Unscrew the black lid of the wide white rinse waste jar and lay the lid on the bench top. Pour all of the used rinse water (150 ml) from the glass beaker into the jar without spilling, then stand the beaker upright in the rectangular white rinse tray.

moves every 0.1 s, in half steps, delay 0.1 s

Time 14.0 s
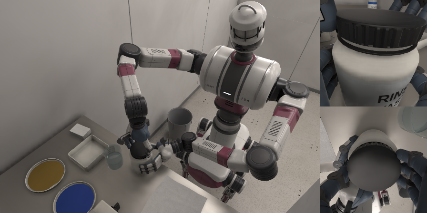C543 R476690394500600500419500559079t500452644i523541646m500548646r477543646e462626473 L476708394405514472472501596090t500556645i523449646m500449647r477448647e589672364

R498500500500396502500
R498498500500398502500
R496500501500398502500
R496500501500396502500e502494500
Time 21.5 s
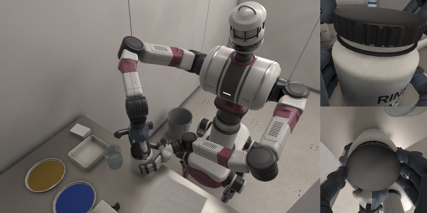C543 R477689394500600500458500591077t500452645i523541647m500547647r477541647e465618472 L476709394405514472472501596089t500555645i523449646m500448647r477448647e590672363

R500500500500488500500
R500500500500476500500
R500500500500458500500
R500500500500440500500
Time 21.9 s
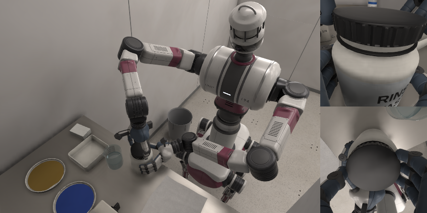C543 R477689394499600500447500585077t500452645i523541647m500547647r477541647e465619472 L476709394405514472472501596089t500555645i523449646m500448647r477448647e590672363

R500500500500418500500
R498500500500402500500e496510501
R500500500500396500500
R500500500500394500500
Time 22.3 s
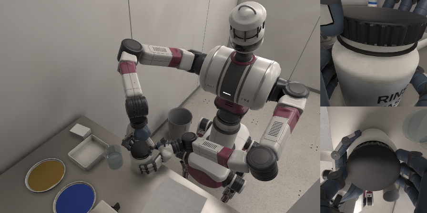C543 R477689394500600500407500538077t500452645i523541647m500547647r477541647e464621472 L476709394405514472472501596089t500555645i523449646m500448647r477448647e590672363

R498500500500394500500
R498500500500394502500
R500500500500394502500e498506500
R500500500500396500500
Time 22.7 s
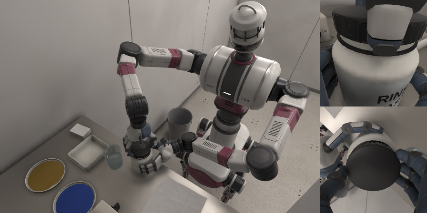C543 R477689394499600499408499461077t500452645i523541647m500547647r477541647e463625473 L476709394405514472472501596089t500555645i523449646m500448647r477448647e590672364

R500498500502396500500
R498498500502398502500
R500494500500422502500
R500492500500450500500
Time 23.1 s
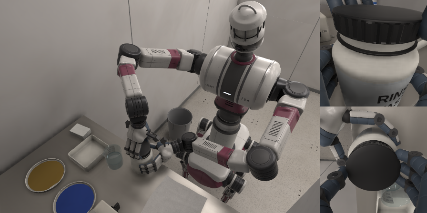C543 R477689394500600500452500412077t500452645i523541647m500547647r477541647e462627472 L476709394405514472472501596089t500555645i523449646m500448647r477448647e590672364

R500494500500476500500
hold
hold
R498494500502504498500
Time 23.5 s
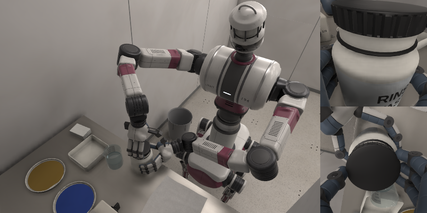C543 R477688394499600500473499404077t500452645i523541647m500547647r477541647e462627473 L476709394405514472472501596089t500555645i523449646m500448647r477448647e590672364

R498484500502508498500
R498474500500518500500
R498468502500530500500
R497474505500552500500 L500500498
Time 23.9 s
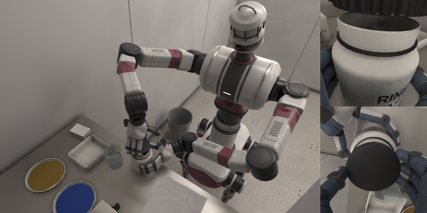C543 R476684395500600500464500407077t500452645i523541647m500547647r477541647e463626473 L476709394405514472472500596089t500555645i523449646m500448647r477448647e590672364

R493486507500574500500e503480508 L499496492
R490494510500592500500e502480512 L499492482500502500500
R490498512500600500500e500486512 L501488469
R490502512500604500500e500488512 L502492453500504500500
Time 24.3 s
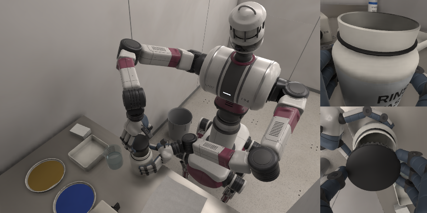C543 R475681396500600500425500434077t500452645i523541647m500547647r477541647e463622474 L476708392405514473472500596089t500555645i523449646m500448647r477448647e591671362

R490502512500606500500 L499496437500504500500
R490502512500606498500 L500500431500506500500
R490504512500606498500 L500500431500506500500
R490506510500604500500 L501502435
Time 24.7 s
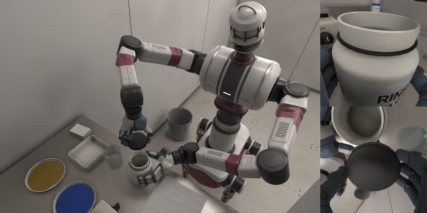C543 R473681399501600500401501516077t500452645i523541647m500547647r477541647e463620477 L476707378404514476476500597089t500555645i523449646m500448647r477448647e596668358

R492510510502604500500e503488506 L500502443500504500500
R493520509502606500500e503488508 L501506461
R495532507500606500500e502494500 L502510477
R496546503500604500500e500502498 L501508492
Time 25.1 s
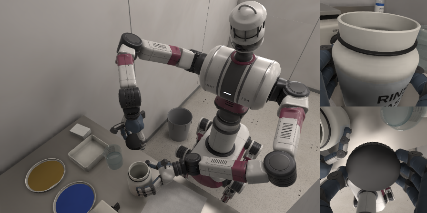C543 R471684401500600500441500581077t500452645i523541647m500547647r477541647e463618479 L476708368403514479479500598089t500555645i523449646m500448647r477448647e601668356

R498556500500604500500e501504492 L500508498
R500558500500604500500e499510492
R502558502500602500500e492526491 L500502500
R500568500500582500500e490536490
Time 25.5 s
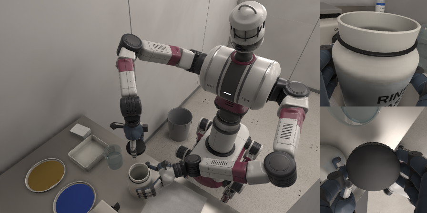C543 R471696401500600500513500599077t500452645i523541647m500547647r477541647e463618478 L476708367403514479478500598089t500555645i523449646m500448647r477448647e602669356

R498578498500558500500
R500578500500536500500
R502572502500520500500
R500554500500510500500
